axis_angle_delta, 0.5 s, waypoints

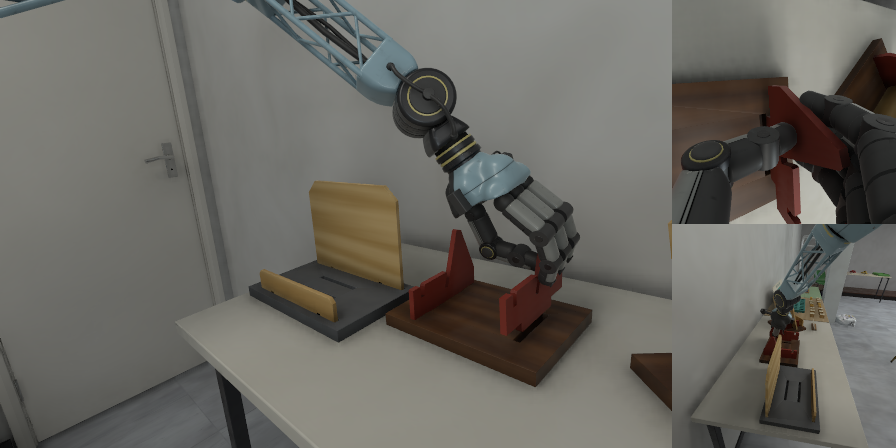R 856 -364 878, 27 -48 -83, 0 -87 50, 0, tips 0 0 166, 30 22 179, 0 22 179, -30 22 179. Camera 347 -653 1104, 52 82 -26, 83 -55 -10

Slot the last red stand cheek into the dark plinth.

position: -0.1 0.0 -0.7; rotation: -0.83 -0.26 -0.50 0.2; thumb: 0.0 1.2 -0.8; index: 0.0 -1.2 -0.4; middle: 0.0 -1.2 -0.4; ring: 0.0 -1.2 -0.4
